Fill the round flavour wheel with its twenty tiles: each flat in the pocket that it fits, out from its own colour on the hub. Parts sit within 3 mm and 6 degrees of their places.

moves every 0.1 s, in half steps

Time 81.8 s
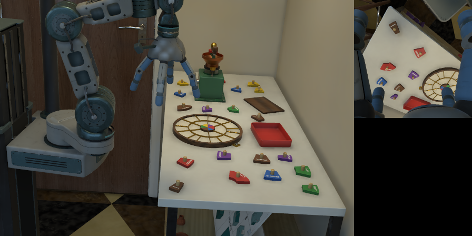C523 R500620578500600500514500599160t500407658i593500658m500593658r407500658e430574571

hold
R500494500
R500482500e500482500
R500464500e500464500
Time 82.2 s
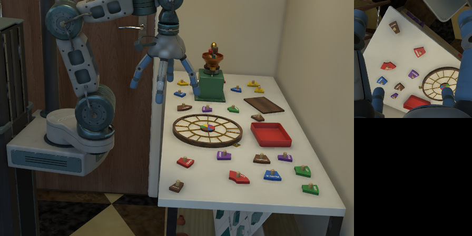C523 R500618578500600500514500599160t500407658i593500658m500593658r407500658e430573571

R500450500e500454500
R500448500e503456501
R500452500e503458501
R500458500e500458500
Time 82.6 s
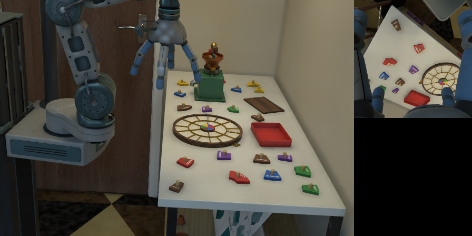C523 R500607578500600500514500599160t500407658i593500658m500593658r407500658e431563571

R500466500e497458499
R500480500e497466499
hold
hold
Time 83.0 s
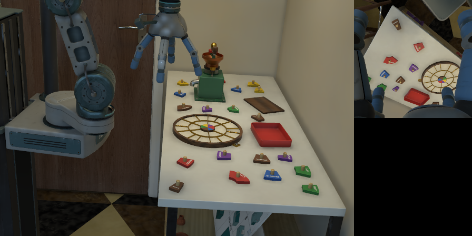C523 R500604578500600500514500599160t500407658i593500658m500593658r407500658e430557571

hold
hold
hold
B505500504
B518500514
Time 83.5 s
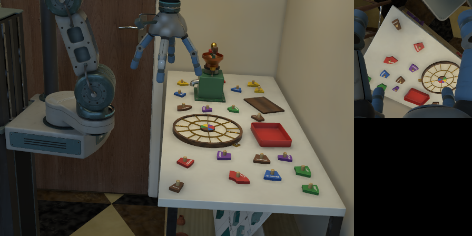C523 R500604578500600500514500599160t500407658i593500658m500593658r407500658e431557571

B533501527
B545502536
B549502538
R501500502 B545501534
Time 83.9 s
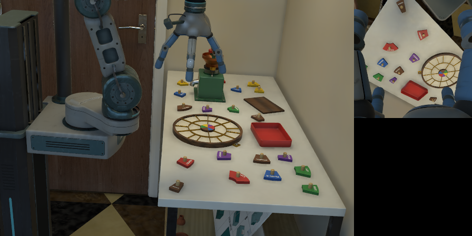C523 R517604584500600500505500600160t500407658i593500658m500593658r407500658e452557572

B534501526
B519500515
hold
hold
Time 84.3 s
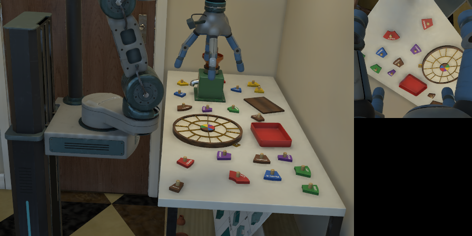C523 R531604591500600500499500600160t500407658i593500658m500593658r407500658e463557573

R497498499
R502500499
hold
hold
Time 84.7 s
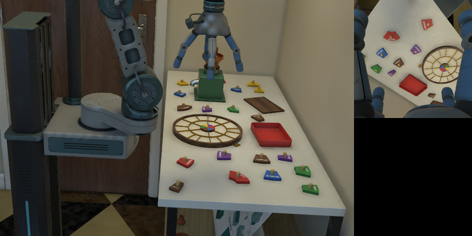C523 R531604590500600500499500600160t500407658i593500658m500593658r407500658e463557573

hold
Rt500501500i499500500m500499500r501500500
R502506499t500512500i488500500m500488500r512500500
R506512498500498500500
R510524497500494500500t500511499i489500499m500489499r511500499
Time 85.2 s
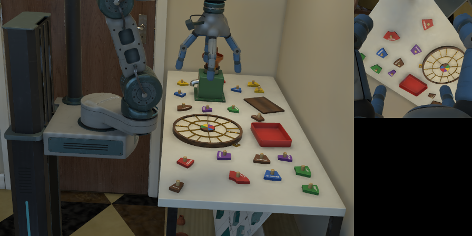C523 R531605590500600500498500600148t500417658i584500658m500584658r416500658e463557573

R516536497500492500500t500511499i490500499m500490499r510500499
R522548495500490500500t500512500i489500500m500489500r511500500
R527558494500488500500t500513500i488500500m500488500r512500500
R531566492500486500500t500513500i488500500m500488500r512500500
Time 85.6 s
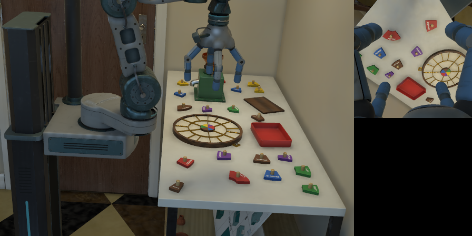C523 R535613589500600500492500600126t500429657i574500658m500574658r426500658e466556574

R535572491499484498500t500512500i488500500m500488500r512500500
R537574491499482498500t500512500i488500500m500488500r512500500
R537574491499482498500t500512500i488500500m500488500r512500500
R539572492500482500500t500512500i488500500m500488500r512500500
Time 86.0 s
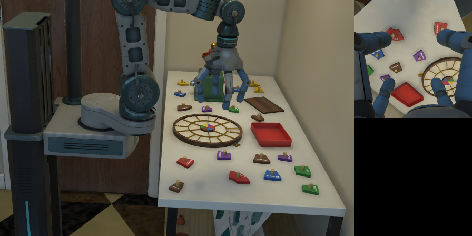C523 R543630587499600500479500598092t500446657i558500658m500558658r442500658e473554575

R539572492500482500500t500512500i488500500m500488500r512500500
R537574492499482498500t500512500i488500500m500488500r512500500
R537574491501482497500t500512500i488500500m500488500r512500500
R537574491501484497500t500512500i488500500m500488500r512500500
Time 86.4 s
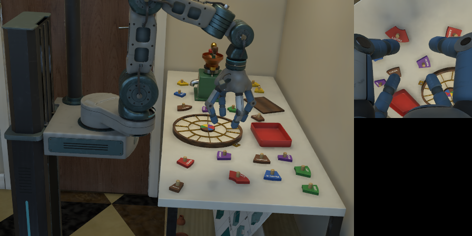C523 R551645585499600500466499594063t500462657i544500658m500544658r456500658e485554576

R535576491499484498500t500512500i487500500m500487500r513500500
R532578494499484498500t500512500i487500500m500487500r513500500
R530578495499486498500t500505500i487500500m500487500r513500500
R527578494499488498500t500505500i489500500m500489500r511500500
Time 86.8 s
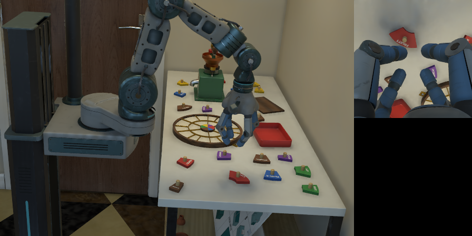C523 R557661584499600500456499590034t500475658i529500658m500529658r471500658e498556578

R524576495499490498500t500504500i494500500m500494500r506500500
R516568497499492498500t500503499i496500498m500496498r504500498
R510560499t500508497i488500495m500488495r512500495
R506548498499498498500t500501500i499500500m500499500r501500500
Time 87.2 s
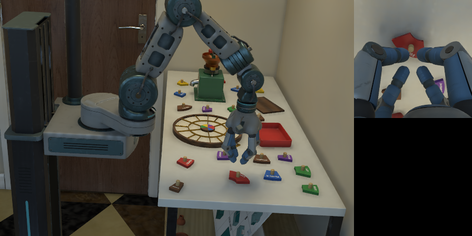C523 R561675583499600500451499587024t500479657i522500657m500522657r478500657e510561579

R504536499t500499501
R502524499
R500516500i502500501m500502501r498500501
R500512500
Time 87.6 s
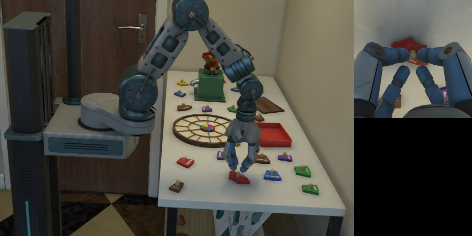C523 R562682583500600500451500587022t500479657i521500657m500521657r479500657e514563579

R500512500
hold
hold
hold
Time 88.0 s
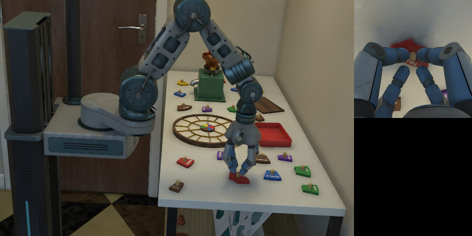C523 R562684583500600500451500587022t500479657i521500657m500521657r479500657e515564579

R500512500t500505500i495500500m500495500r505500500
R500524500
R502526499t500505500i495500500m500495500r505500500
R500518500t500505500i495500500m500495500r505500500
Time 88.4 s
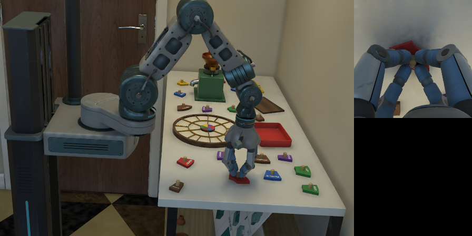C523 R562687583500600500451500587014t500483657i517500657m500517657r483500657e518565579

Rt500505500i495500500m500495500r505500500
Rt500505500i495500500m500495500r505500500
Rt500503498i496500498m500496498r504500498
R500500500t500507496i490500494m500489494r510500494
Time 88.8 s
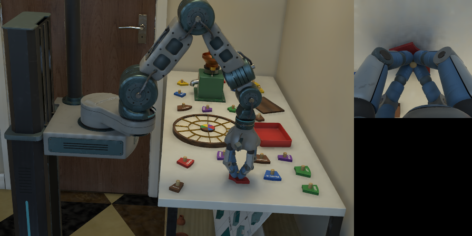C523 R562688583500600500451500587008t500487658i514500658m500514659r486500658e518566579

R499490503t500511493i483500489m500483489r517500489
R499472509t500512493i482500489m500482489r518500489
R497454530500506500500i483500490r517500490
R495444556500514500500t500511494
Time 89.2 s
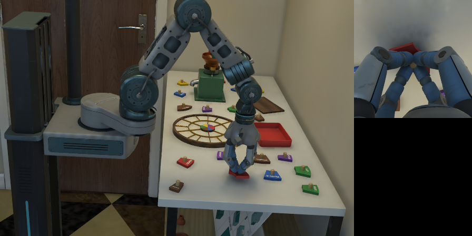C523 R561683585500600500452500588006t500488657i513500657m500513657r487500657e515563580

R492448588500522500500
R489462612500526500500
R488476628501530502500
R488486629501532502500
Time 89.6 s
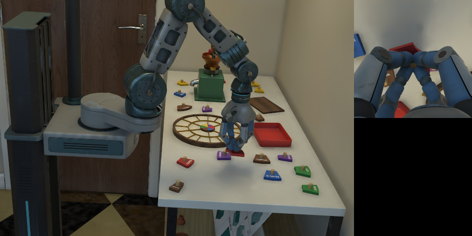C523 R559675607500600500469500595006t500488657i513500657m500513657r487500657e510559591

R488492629500532500500
R486496630500530500500
R486498630500530500500
R488502629502532499500e515512569
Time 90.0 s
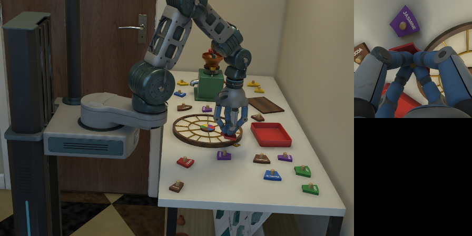C523 R557674634500600499490501600006t500488657i513500657m500513657r487500657e512560606

R488506629502532499500
R486510624503532501500
R487516613501528502500
R490522595500522500500
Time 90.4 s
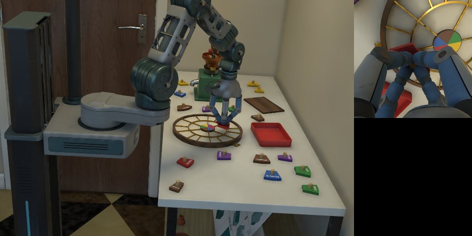C523 R554676660499600500513501599006t500488657i513500657m500513657r487500657e516563622

R493526563502516499500
R496528535502510499500
R500522515
R500516506
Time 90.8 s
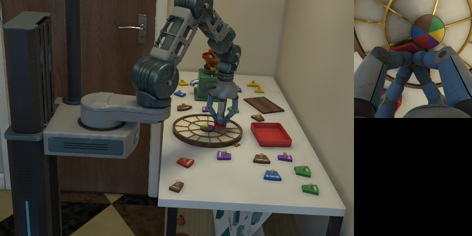C523 R553681669499600500521501598006t500488657i513500657m500513657r487500657e518567630

hold
hold
R499500498
hold
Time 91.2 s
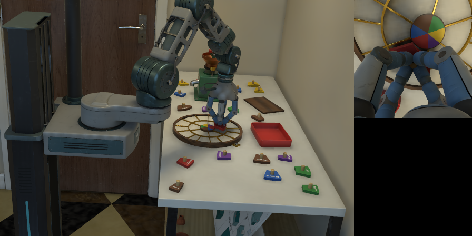C523 R553682669500600500520500598006t500488657i513500657m500513657r487500657e518567631

hold
R501504497502498499500
R503510495502494499500
R501514496
R500516500
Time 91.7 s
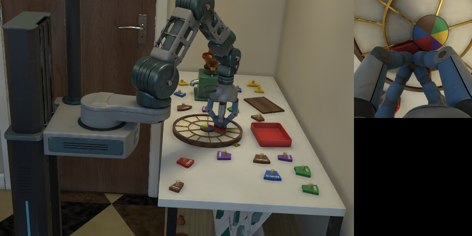C523 R554684669500600501518499598006t500488657i513500657m500513657r487500657e519568631

R500514500
R500510500
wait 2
R500502500t500505497i491500495m500491495r509500495
Rt500501500i501500500m500501500r501500500
R500500500t500498500i502500500m500502500r498500500
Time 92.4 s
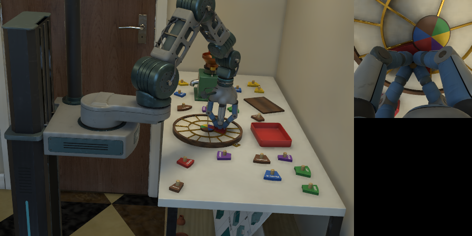C523 R554686669500600501518499598008t500487657i514500657m500514657r487500657e520568631

Rt500496500i504500500m500504500r496500500
R500500500t500493500i506500500m500506500r493500500
R500494500t500492500i507500500m500507500r492500500
R499482498501498502500t500495500i504500500m500504500r495500500
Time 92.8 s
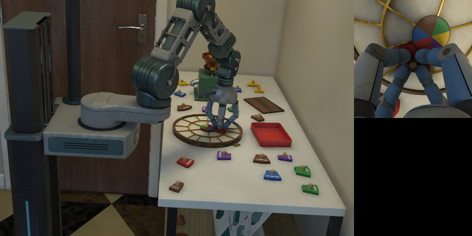C523 R554685669500600501518499598018t500482657i518500657m500519657r482500657e520568631

R500468494t500499500
R501452477500492500500
R499444456500482500500
R500450427500470500500
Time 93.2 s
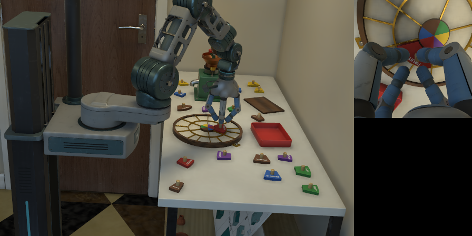C523 R554676664499600501511499599023t500479657i521500657m500521657r479500657e516564624

R501466401500460500500
R502484384499456498500
R500496380497452499500
R502508380498452501500
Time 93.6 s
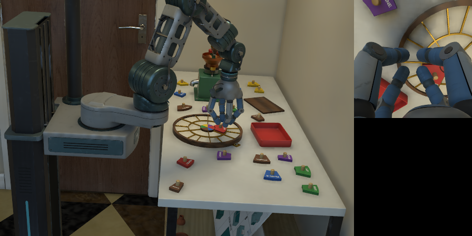C523 R554672642500600501481499598023t500479657i521500657m500521657r479500657e511559608

R502518384498454501500
R501530401498462501500
R500540427497470499500
R501542456499482498500
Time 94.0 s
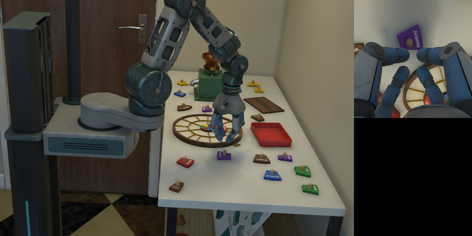C523 R554678621500600500454500589023t500479657i521500657m500521657r479500657e511560598

R502534479500492500500
R500524492
R499516498
R500508500
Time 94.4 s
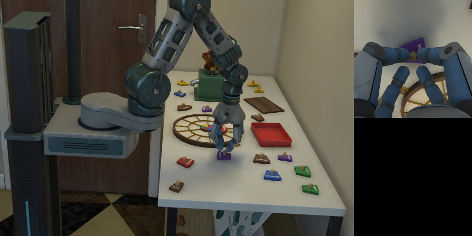C523 R554683619500600500451500587023t500479657i521500657m500521657r479500657e514561598

hold
hold
R500500500500498500500
hold
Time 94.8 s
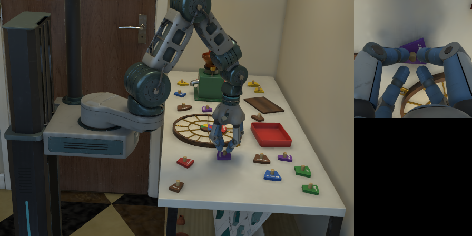C523 R554684619500600500450500587023t500479657i521500657m500521657r479500657e514562598

hold
R500514500t500504500i496500500m500495500r504500500
R500524500
R500526500t500504500i496500500r504500500
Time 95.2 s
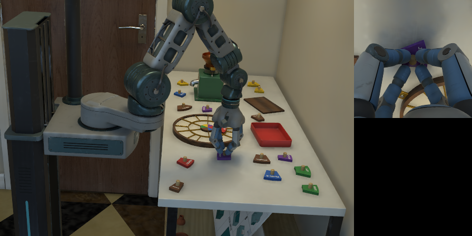C523 R554687619500600500450500587016t500483657i518500657m500518657r482500657e516563599

R500518500t500504500i496500500m500495500r504500500
Rt500504500i496500500m500495500r504500500
Rt500504500i496500500m500495500r504500500
Rt500499500i495500500m500501500r504500500
R500500500t500501499i499500499m500498499r501500499
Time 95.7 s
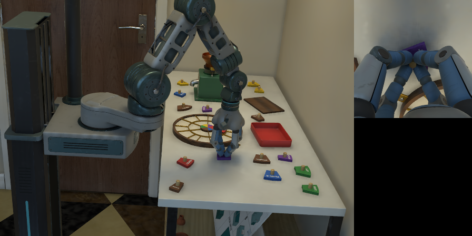C523 R554688619500600500450500587010t500485658i514500658m500514658r485500658e518564600

R501488502500502500500t500506497i493500496m500491495r507500496
R500472506500508500500t500510495i487500492m500484492r513500492
R500452527500524500500t500512494i483500490m500481489r517500490
R500440552500544500500m500482490
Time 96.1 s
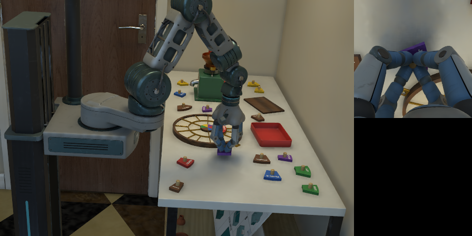C523 R554685619500600500454500589007t500487657i513500657m500513657r486500656e514561599

R502448579500564500500
R502464594500578500500
R504480599500586500500
R502488600500588500500
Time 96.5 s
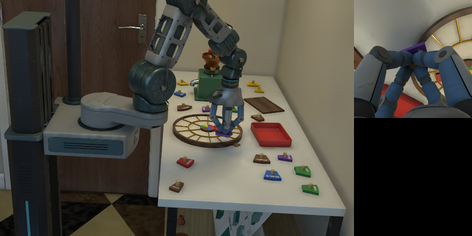C523 R554675639500600500508500600007t500487657i513500656m500513657r487500656e512559608

R502494600500588500500
R503496602500588500500
R503498602502588499500e514518565
R502502600502588499500
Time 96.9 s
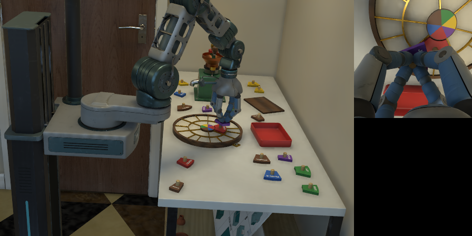C523 R555674660500600500565500576007t500487657i513500656m500513657r487500656e514562623

R502504600502586499500
R502508600502586499500
R501516592502580499500
R503522577500570500500
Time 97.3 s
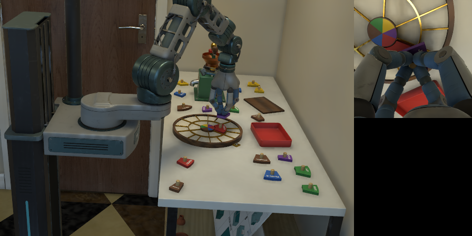C523 R555676680500600500597500525007t500487657i513500656m500513657r487500656e517566638

R503526556502550499500
R501528535502530499500
R500524515502514499500
R501516504
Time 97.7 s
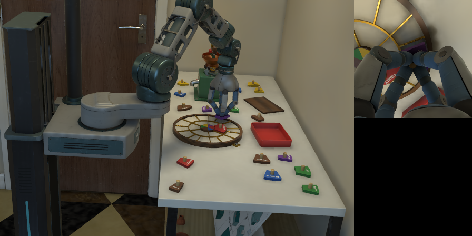C523 R556681688500600500600500500007t500487657i513500656m500513657r487500656e519570646

R501508502
hold
hold
R499504498
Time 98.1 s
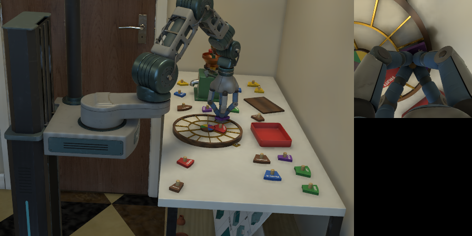C523 R556682689500600500600500500007t500487657i513500656m500513657r487500656e520571646

R499510496501502497500
R499514498
R501516497
R502514499
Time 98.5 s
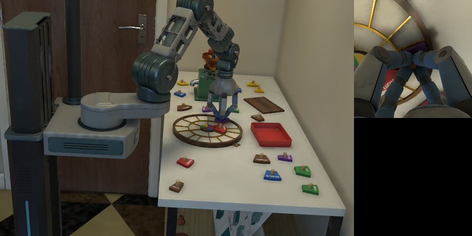C523 R556685688501600501600499499007t500487657i513500656m500513657r487500656e520572647

R500510500
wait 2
R500502500t500505497i492500496m500491495r508500496
R500500500t500499500i501500500m500499500r501500500
Rt500498500i502500500m500502500r498500500
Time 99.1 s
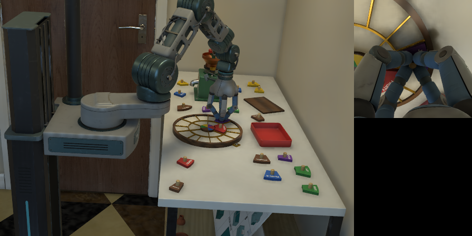C523 R556686688501600501600499499009t500486657i514500657m500514657r486500657e520572647

Rt500496500i504500500m500504500r496500500
R498498501t500495500i506500500m500507500r494500500
R498494501t500494500m500508500r494500500
R498482501m500505500r497500500
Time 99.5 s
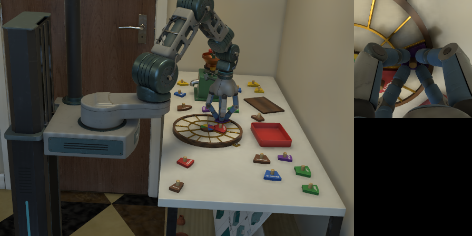C523 R556685688501600501600499499020t500481657i519500657m500519657r480500657e520572647

R499468504500498500500m500502500
R495450516498494501500t500500501r500500501
R488442535498488501500
R476452564500478500500
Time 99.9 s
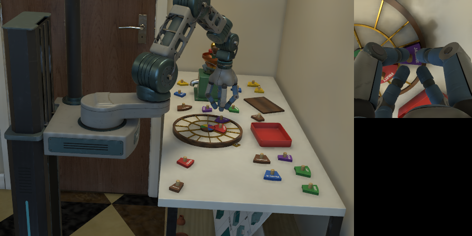C523 R555676692501600500600499503023t500479658i520500657m500521657r479500657e517569646

R469470589500470500500
R462494606499464503500i501500501
R461510611499464503500
R468528592500470500500
